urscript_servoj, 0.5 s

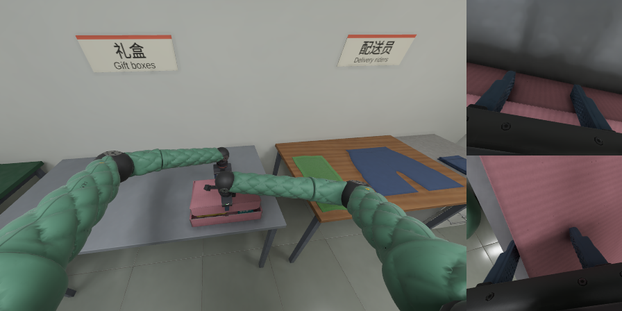R joints 56 32 -82 117 46 -91 -11, 630 -9 136, 23 1 -97, 97 5 23, 70. L joints 74 19 -102 73 79 -69 61, 860 2 53, 0 0 -100, 5 -100 0, 80. Torso joints 848. Base. Camera 153 -8 819, 78 -6 -63, -8 -100 0
servoj([0.9764, 0.5630, -1.4276, 2.0430, 0.8096, -1.5860, -0.1980]) # right
rq_move(93) # right
servoj([1.2981, 0.3241, -1.7828, 1.2822, 1.3870, -1.2103, 1.0669]) # left
rq_move(70) # left
set_torso([0.848])
set_base([0.000, 0.000, 0.0000])

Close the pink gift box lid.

servoj([0.9526, 0.5699, -1.4605, 2.0589, 0.6867, -1.5533, -0.1694]) # right
rq_move(95) # right
servoj([1.2980, 0.3248, -1.7835, 1.2858, 1.3865, -1.2104, 1.0684]) # left
set_base([0.000, 0.000, -0.0002])
